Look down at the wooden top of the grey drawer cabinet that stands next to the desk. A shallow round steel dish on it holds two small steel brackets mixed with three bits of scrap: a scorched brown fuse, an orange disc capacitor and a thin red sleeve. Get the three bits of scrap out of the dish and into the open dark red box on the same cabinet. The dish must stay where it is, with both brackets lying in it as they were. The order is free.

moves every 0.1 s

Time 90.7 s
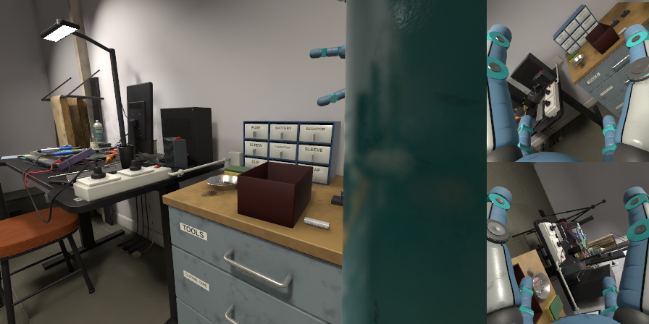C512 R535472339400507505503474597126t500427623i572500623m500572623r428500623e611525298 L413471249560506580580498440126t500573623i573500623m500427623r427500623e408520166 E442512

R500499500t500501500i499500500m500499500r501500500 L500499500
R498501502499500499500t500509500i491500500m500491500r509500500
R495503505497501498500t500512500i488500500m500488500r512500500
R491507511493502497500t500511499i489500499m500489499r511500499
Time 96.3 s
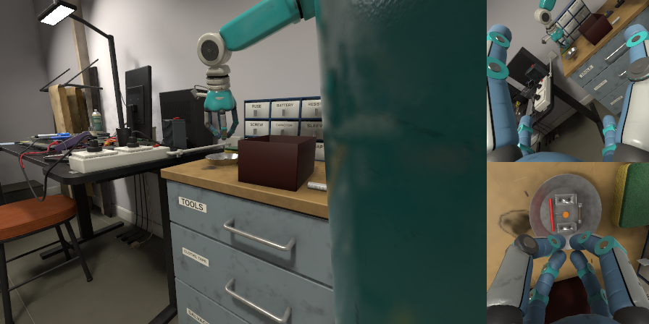C512 R485509399503595531597490522012t500487623i512500623m500513623r488500623e547437352 L413470249560506580580498440126t500573623i573500623m500427623r427500623e405519163 E442512

hold
hold
hold
E530500
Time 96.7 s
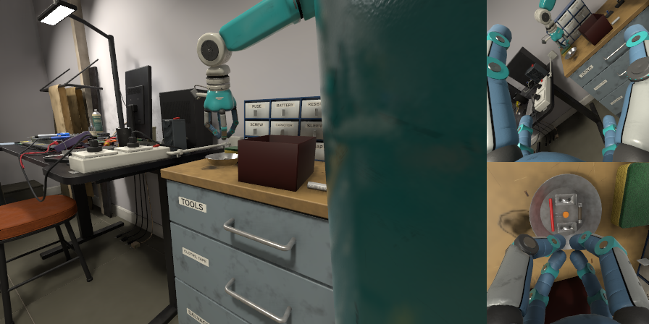C512 R486509399503595531597490521012t500487623i512500623m500513623r488500623e547437352 L413470249560506579580498440126t500573623i573500623m500427623r427500623e405519163 E443512

hold
hold
hold
hold
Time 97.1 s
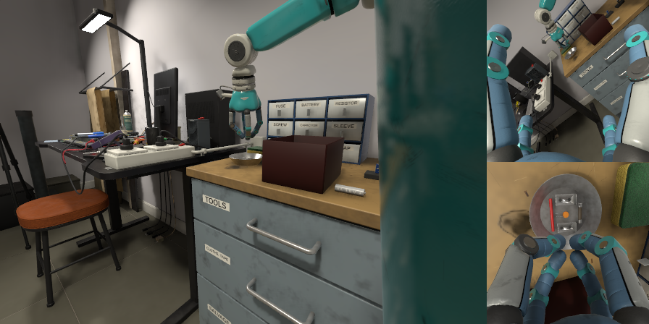C512 R503509400506595531599490512012t500487623i512500623m500513623r488500623e559437347 L415470258568506573573498432126t500573623i573500623m500427623r427500623e399519173 E448512

hold
R499512508
R497526515500499500500
R498533516
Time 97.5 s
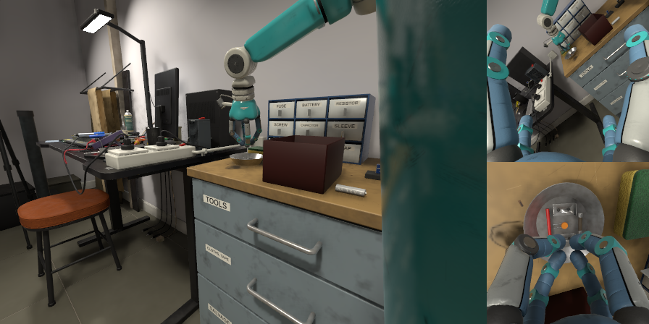C512 R502515403506595531599490512012t500487623i512500623m500513623r488500623e556438348 L415470258568506573573498432126t500573623i573500623m500427623r427500623e399519174 E448512

R501531512
R502523506
R501515502
R500508500
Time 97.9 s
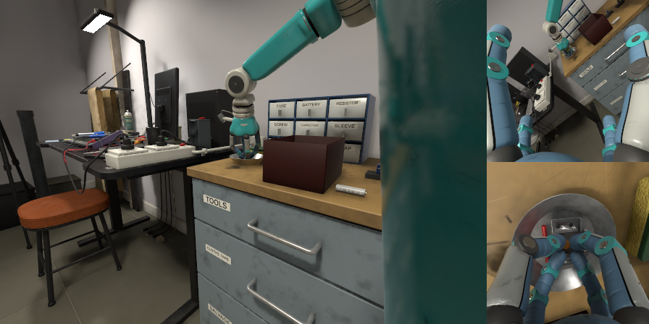C512 R502526407506595531599490512012t500487623i512500623m500513623r488500623e551442350 L415470258568506573573498432126t500573623i573500623m500427623r427500623e399519174 E448512

R501504499
hold
Rr497500501
R501500500
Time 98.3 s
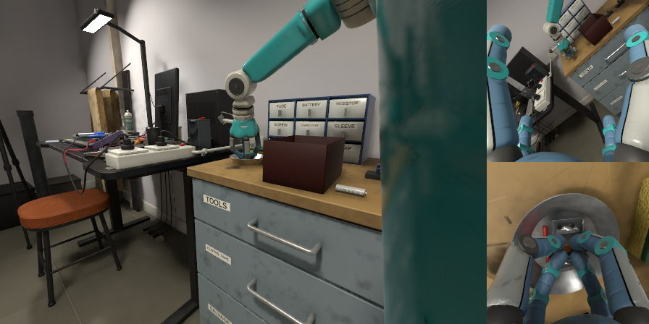C512 R502527406506595531599490512012t500487623i512500623m500513623r490500622e551443350 L415470258568506573573498432126t500573623i573500623m500427623r427500623e399519174 E448512

Rr495500502
hold
Rt500505500i495500500m500495500r501500502
Rr502500502
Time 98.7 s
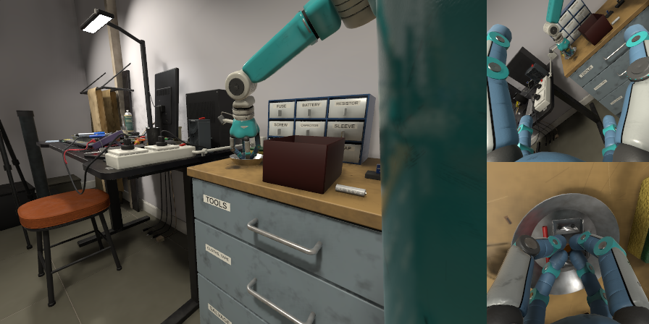C512 R502527407506595531599490512010t500488623i511500623m500512623r491500622e551443350 L415470258568506573573498432126t500573623i573500623m500427623r427500623e399519174 E448512

Rt500505500i495500500m500494500r497500501
Rt500505500i494500500m500494500
Rt500505500m500494499r495500501
Rt500502499i496500498m500495498r500500501
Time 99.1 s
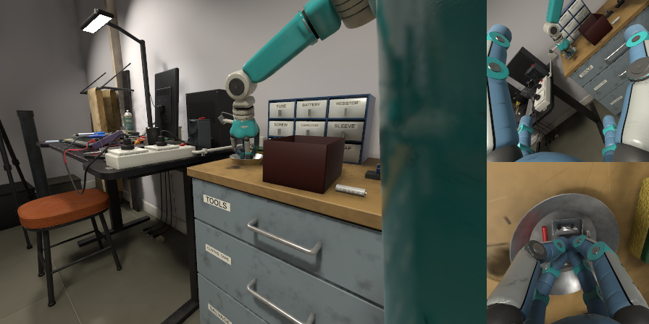C512 R502527407506595531599490512001t500493625i508500625m500508625r491500622e551443350 L415470258568506573573498432126t500573623i573500623m500427623r427500623e399519174 E448512

Rt500505497i491500495m500491495r505500499
Rt500510494i485500491m500485491r512500495
Rt500514492i480500487m500480487r516500491
Rt500512493i481500488m500481488r514500492
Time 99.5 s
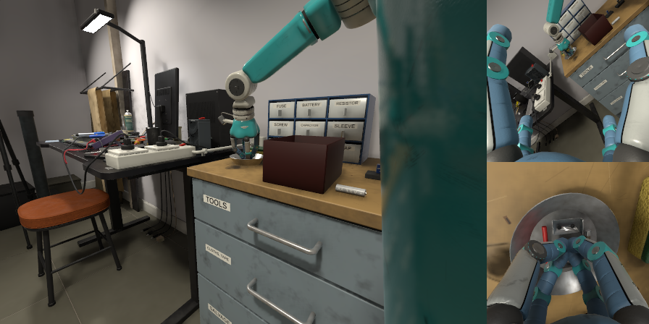C512 R502527407506595531599490512000t500494623i506500624m500506624r494500621e551443350 L415470258568506573573498432126t500573623i573500623m500427623r427500623e399519174 E448512

Rt500510494i484500490m500484490r511500494
R500497500t500505496i492500494m500491494r505500497
R500495500t500497499i501500498m500501498r498500501
R500491499t500494499i506500499m500506499r494500501
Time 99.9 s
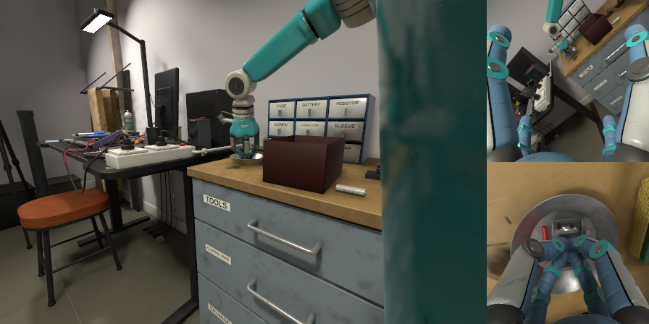C512 R502526407506595531599490512003t500491623i508500623m500508623r492500622e551443350 L415470258568506573573498432126t500573623i573500623m500427623r427500623e399519174 E448512

R501487498t500495500i505500500r495500501
R500483494r496500501 L501498499
R499482491
R499486493
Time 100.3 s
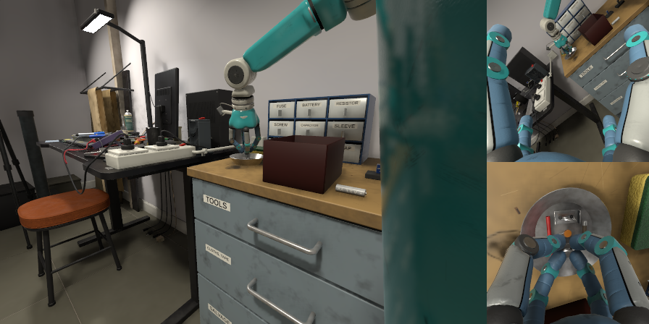C512 R502521405506595531599490512011t500488623i512500623m500512623r488500623e553440349 L415470258568506573573498432126t500573623i573500623m500427623r427500623e399519174 E448512

R500491497
R501496499
hold
hold
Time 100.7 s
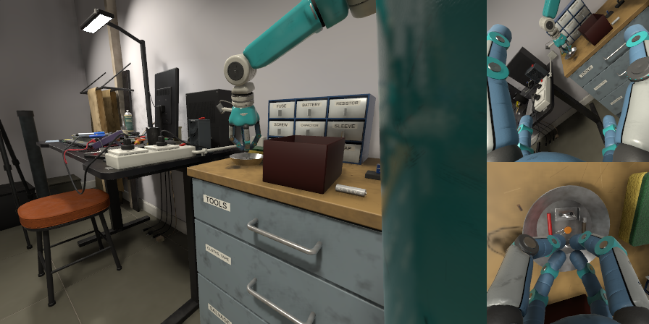C512 R502519404506595531599490512011t500487623i512500623m500512623r488500623e554439349 L415470258568506573573498432126t500573623i573500623m500427623r427500623e399519174 E448512

R501508505
R502516511
R502517508
R501513503500500500500
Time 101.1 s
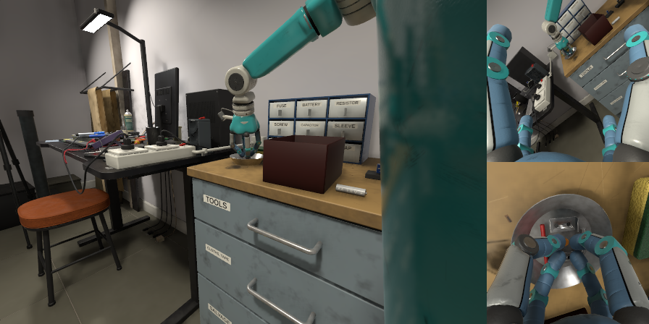C512 R502525407506595531599490512011t500487623i512500623m500512623r488500623e551442350 L415470258568506573573498432126t500573623i573500623m500427623r427500623e399519174 E448512

R501508500
R501505500
hold
hold
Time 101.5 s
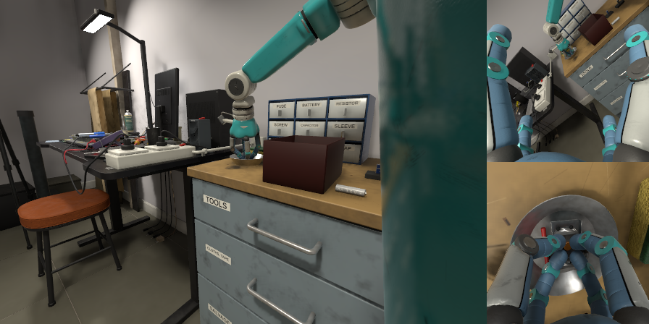C512 R502527407506595531599490512011t500487623i512500623m500512623r490500622e550443350 L415470258568506573573498432126t500573623i573500623m500427623r427500623e399519174 E448512

Rr496500502
hold
Rt500504500i496500500m500496500r500500502
Rt500505500i495500500r502500502
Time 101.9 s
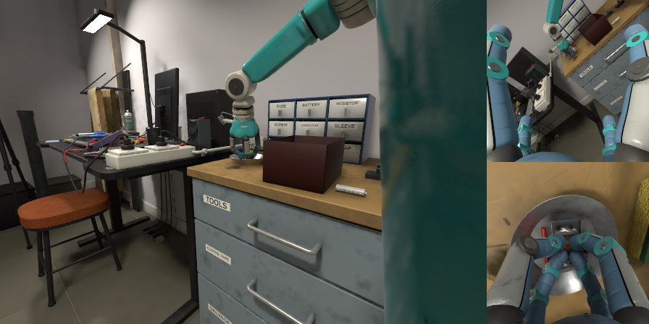C512 R502527407506595531599490512008t500489623i511500623m500511623r491500622e550443350 L415470258568506573573498432126t500573623i573500623m500427623r427500623e399519174 E448512

Rt500505500i495500500m500495500
Rt500505500i494500500m500495500r503500501
Rt500506500i494500500m500494500r503500501
Rt500505499i496500499m500495499
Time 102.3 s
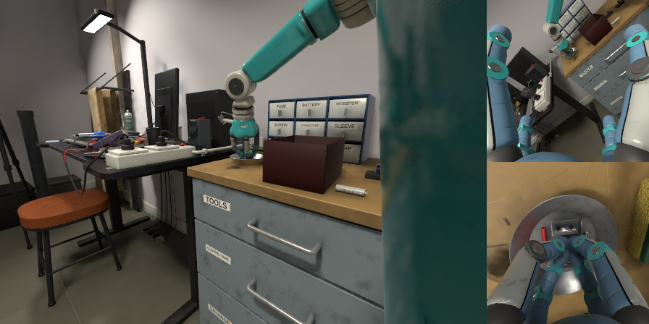C512 R502527407506595531599490512003t500492625i507500625m500509625r494500623e550443350 L415470258568506573573498432126t500573623i573500623m500427623r427500623e399519174 E448512

Rt500505496i493500495m500493495r504500497
Ri493500495m500493495
hold
hold
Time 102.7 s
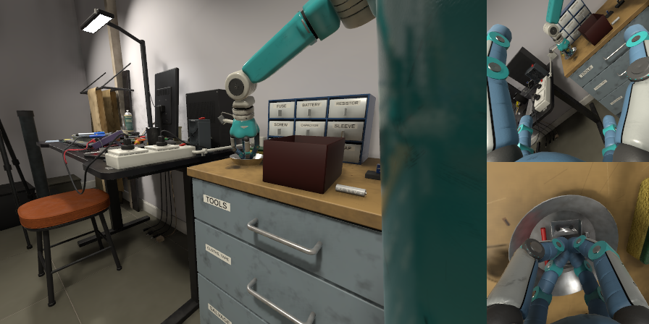C512 R502527407506595531599490512003t500492623i507500624m500508624r494500622e550443350 L415470258568506573573498432126t500573623i573500623m500427623r427500623e399519174 E448512

Rt500505498
Rt500504498m500494497
Ri494500497r503500499
R500498499t500501498i498500498m500498498r500500499
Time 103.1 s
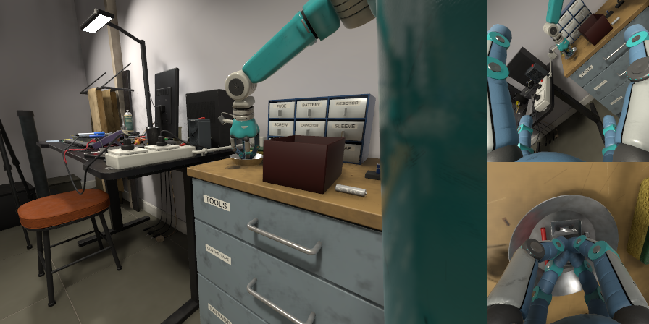C512 R502527407506595531599490512003t500492624i507500624m500508624r494500622e550443350 L415470258568506573573498432126t500573623i573500623m500427623r427500623e399519174 E448512

R500496499t500497499i503500499m500502499r495500500
R501492499t500495500i506500500m500504500r493500501
R501487498i505500500
R500483495
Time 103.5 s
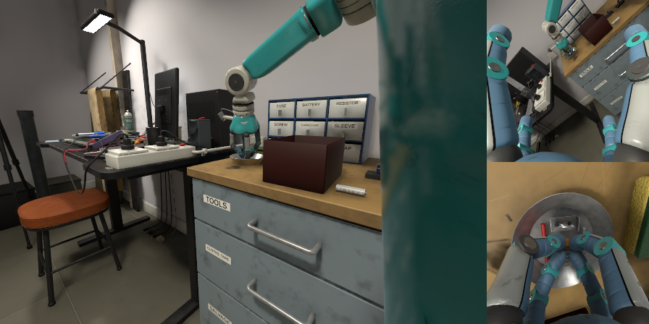C512 R502524406506595531599490512011t500487623i511500623m500512623r488500623e551442350 L415470258568506573573498432126t500573623i573500623m500427623r427500623e399519174 E448512

R499482492
R499486493t500501500
R500491496t500501500
hold
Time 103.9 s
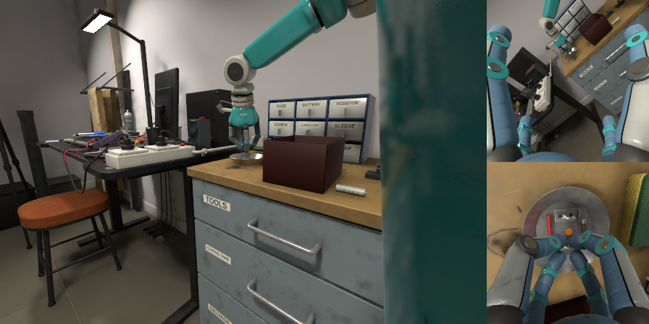C512 R502519404506595531599490512011t500488623i512500623m500512624r487500623e553439349 L415470258568506573573498432126t500573623i573500623m500427623r427500623e399519174 E448512

hold
hold
R502507506
R504515511
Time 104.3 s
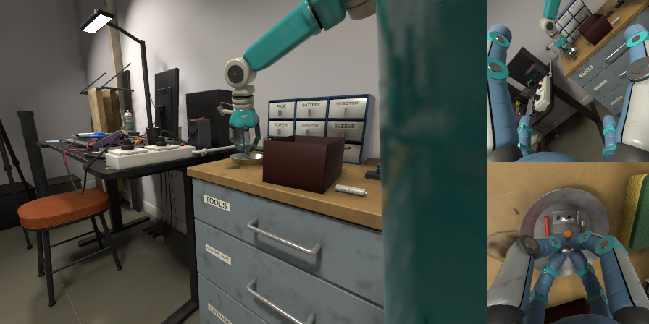C512 R502520405506595531599490512011t500488623i512500623m500512624r487500623e553440349 L415470258568506573573498432126t500573623i573500623m500427623r427500623e399519174 E448512

R504517508
R501512502
R500508500
R500505500
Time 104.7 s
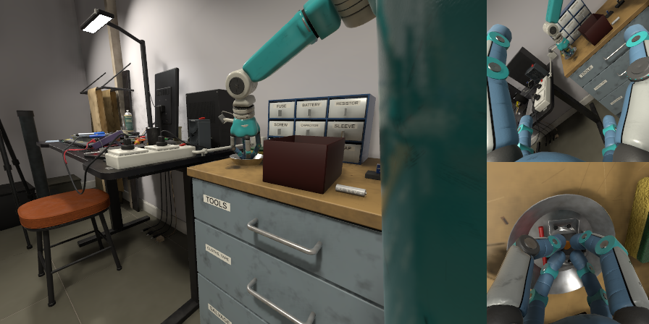C512 R503527407506595531599490512011t500488623i512500623m500512624r487500623e550442350 L415470258568506573573498432126t500573623i573500623m500427623r427500623e399519174 E448512

hold
hold
hold
Rt500505500i495500500m500494500r505500500
hold
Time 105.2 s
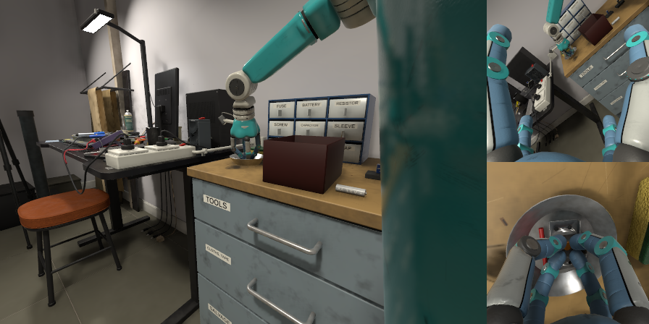C512 R503527407506595531599490512009t500489623i512500623m500512624r488500623e550443350 L415470258568506573573498432126t500573623i573500623m500427623r427500623e399519174 E448512

Rt500506500i495500500m500494500r505500500
Rt500501499i494500499m500494499r501500499
Ri494500500
Rt500506497i493500496m500492496r508500496
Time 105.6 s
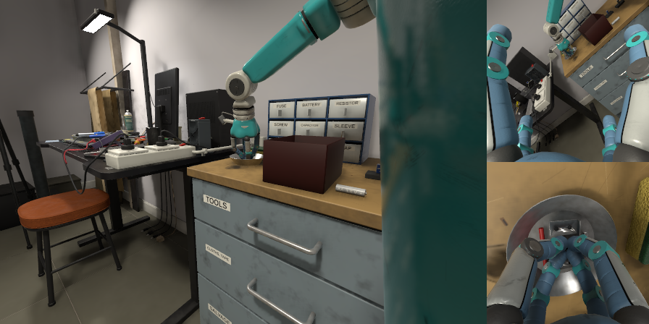C512 R503527407506595531599490512003t500491624i508500625m500507625r489500624e550443350 L415470258568506573573498432126t500573623i573500623m500427623r427500623e399519174 E448512

Rt500511495i488500492m500487492r515500493
Rt500515492i483500487m500482487r519500489
Ri484500489m500483488
hold
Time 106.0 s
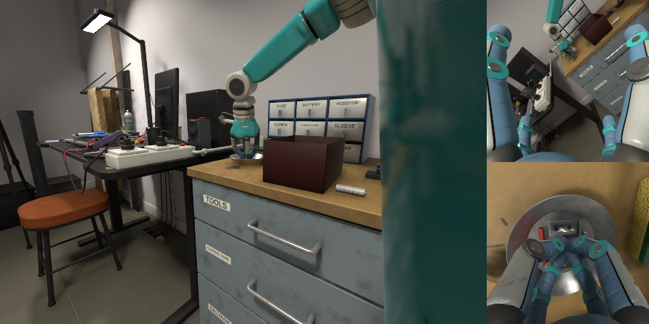C512 R503527407506595531599490512000t500491624i506500623m500505623r491500623e550443350 L415470258568506573573498432126t500573623i573500623m500427623r427500623e399519174 E448512

hold
R501495499
R501490499
R504486497
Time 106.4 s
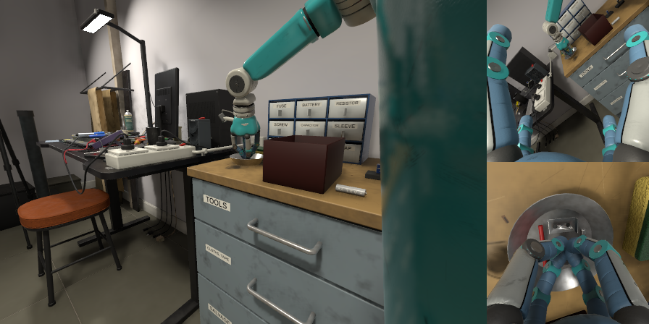C512 R503525407506595531599490512000t500491624i506500623m500505623r491500623e551442350 L415470258568506573573498432126t500573623i573500623m500427623r427500623e399519174 E448512

R508483495500500501500
R513475491500500502500e529496497
R518466487500500502500
R521460484500500502500
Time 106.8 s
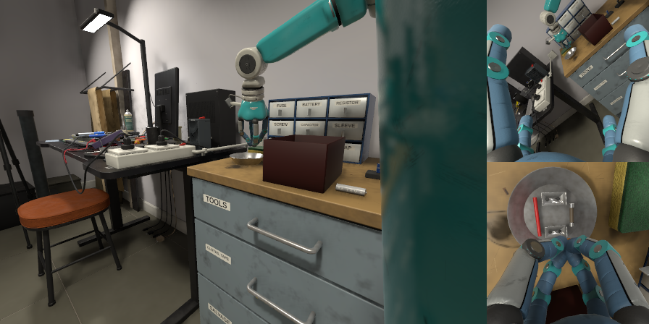C512 R509513403504595531599492512000t500491624i506500623m500505623r492500623e563440349 L415470258568506573573498432126t500573623i573500623m500427623r427500623e399519174 E448512

R523460483499499502500
R527466480499499503500
R532474477500500503500t500511493
R537484474500500502500
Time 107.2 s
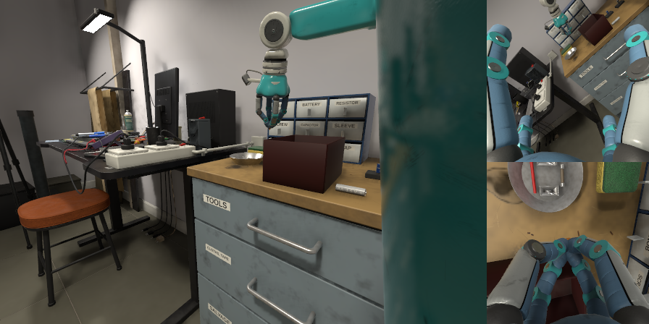C512 R521500394499595530599497513000t500494623i506500623m500505623r493500622e584447346 L415470258568506573573498432126t500573623i573500623m500427623r427500623e399519174 E448512

R540493471500500502500e547557493
R540500471499500502500e540558489
R539502473499501502500e533551485
R529502479e523535486
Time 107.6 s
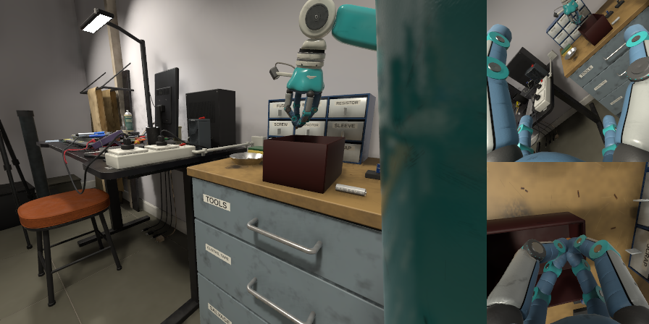C512 R537500383495596529599501513000t500494623i506500623m500505623r493500622e602471342 L415470258568506573573498432126t500573623i573500623m500427623r427500623e399519174 E448512

R520503486500500500500
R510502493
hold
hold
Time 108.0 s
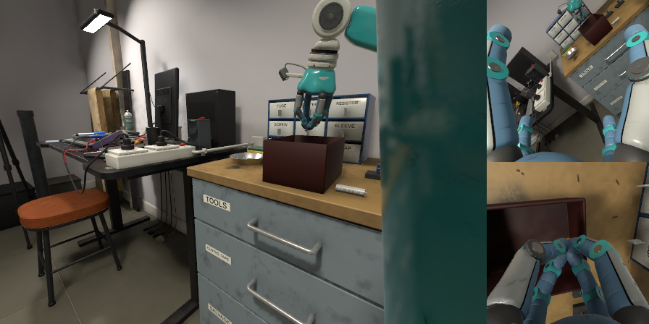C512 R541501380495596529599501513000t500494623i506500623m500505623r493500622e606477340 L415470258568506573573498432126t500573623i573500623m500427623r427500623e399519174 E448512

hold
R499508498
R498519496
R497531495
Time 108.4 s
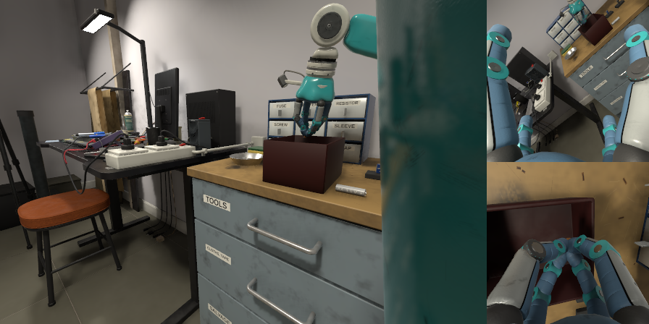C512 R540507380496596529599500513000t500494623i506500623m500505623r493500622e606478339 L415470258568506573573498432126t500573623i573500623m500427623r427500623e399519174 E448512

R496537493
R496537493
R496534494
R498524496
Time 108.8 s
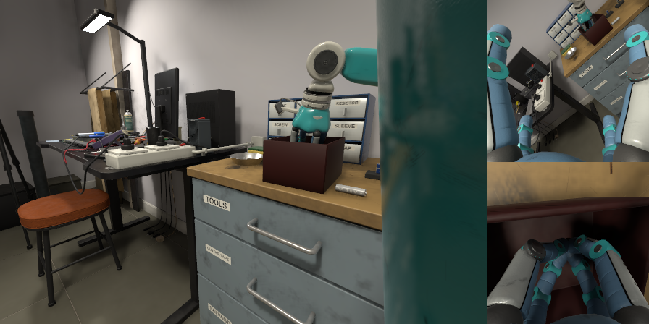C512 R539523377496596529599500513000t500494623i506500623m500505623r493500622e608482337 L415470258568506573573498432126t500573623i573500623m500427623r427500623e399519174 E448512

R499514498e502502498
R500506499e503500498
Re502498499
hold
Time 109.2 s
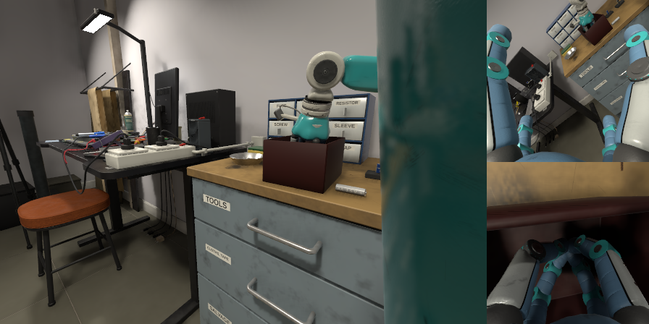C512 R539525377496596529599500513000t500494623i506500623m500505623r493500622e608482337 L415470258568506573573498432126t500573623i573500623m500427623r427500623e399519174 E448512

hold
R501496500m500484490r516500491
R501495500t500507495i489500493m500489493r511500493
R500496500t500500498i499500498m500500498r502500498
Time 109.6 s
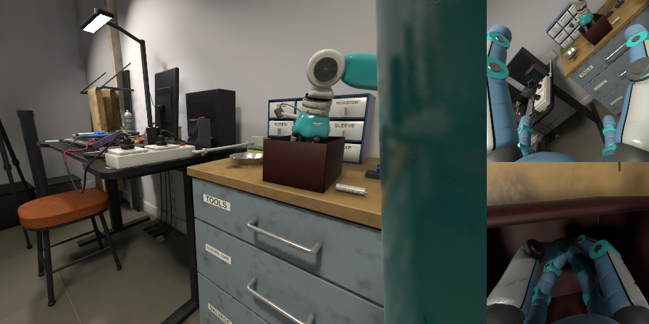C512 R539524377496596529599500513000t500494623i507500623m500505623r493500623e608482337 L415470258568506573573498432126t500573623i573500623m500427623r427500623e399519174 E448512

Rt500495500i505500500m500507500r496500500
Rt500495501i505500501r495500501
Ri504500501m500505501
hold
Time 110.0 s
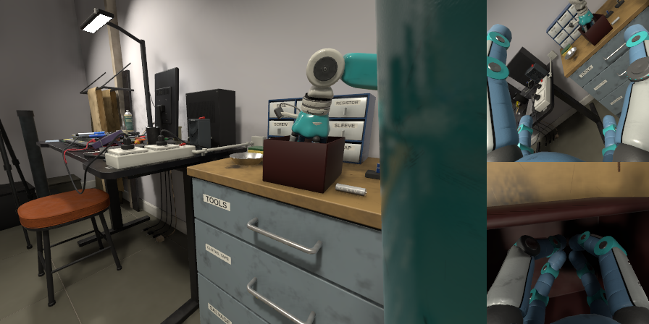C512 R539524377496596529599500513010t500488623i512500623m500512623r488500623e608482337 L415470258568506573573498432126t500573623i573500623m500427623r427500623e399519174 E448512

Rt500499500r499500500
R501496499
R501489499499500500500
R501480500
R500467501499500499500
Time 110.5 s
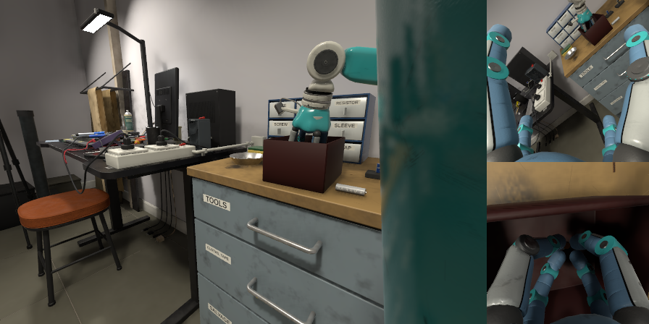C512 R539520377496596528599500513011t500488623i512500623m500512623r488500623e608481337 L415470258568506573573498432126t500573623i573500623m500427623r427500623e399519174 E448512

R500458501498500497500
R497456504497500497500
R491461510497500497500
R481473519497500497500
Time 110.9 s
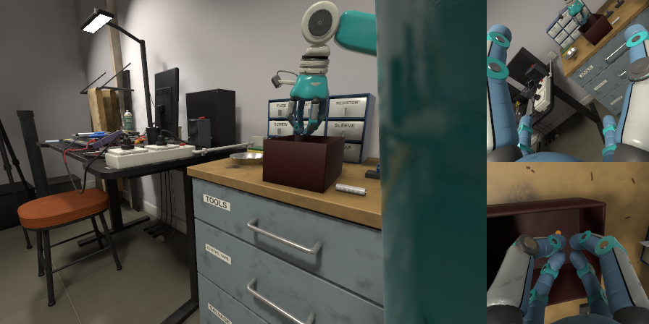C512 R538505378499597525599498513011t500488623i512500623m500512623r487500623e602472342 L415470258568506573573498432126t500573623i573500623m500427623r427500623e399519174 E448512

R472485528497500497500
R466493535497501497500
R465499537497501497500
R467505535498500497500e440445503
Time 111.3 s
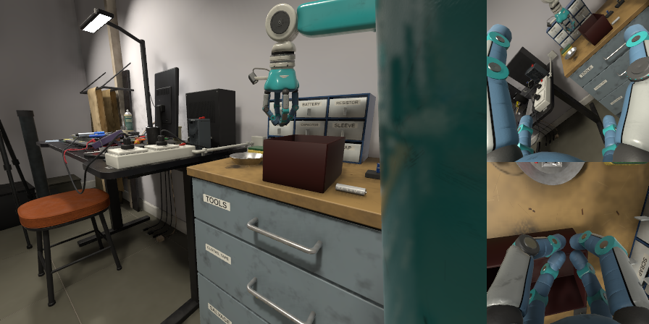C512 R525499390504598521599493512011t500488623i512500623m500512623r487500623e584446346 L415470258568506573573498432126t500573623i573500623m500427623r427500623e399519174 E448512

R470512531498500498500
R474522527497500498500
R477526524497500498500
R480527520498500498500
